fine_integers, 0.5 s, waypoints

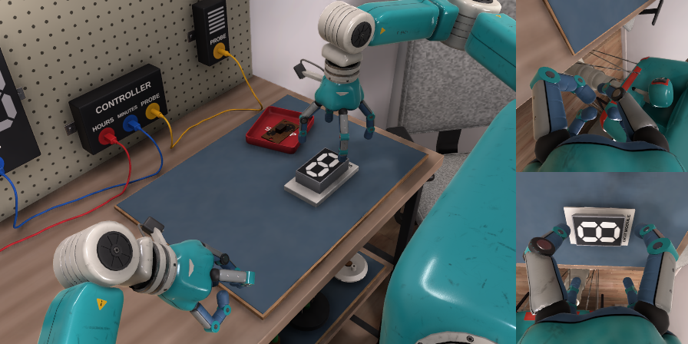R 411 -220 126, 1 2 -100, -75 -66 -2, 109, tips 0 -61 123, 61 0 123, 0 61 123, -62 0 123. L 341 160 137, -32 -67 -67, 44 -73 52, 6, tips 0 0 123, 20 0 91, 0 -19 91, -20 0 91. Base. Camera 44 481 696, 48 -60 -64, -80 -60 -3
41092,-22041,12610,-28476,12822,-68,10935,0,-6126,12315,6149,0,12324,0,6149,12321,-6180,0,12348,34071,15970,13690,23507,4128,-6125,594,0,7,12299,1960,0,9068,0,-1927,9111,-1952,0,9107,0,0,0

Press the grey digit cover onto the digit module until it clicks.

33210,-25638,14587,-28486,12848,-30,10838,0,-6148,12308,6084,0,12334,0,6079,12329,-6090,0,12358,34034,15958,13672,23510,4131,-6119,595,0,11,12298,1972,0,9061,0,-1963,9137,-1963,0,9099,-1,0,-2
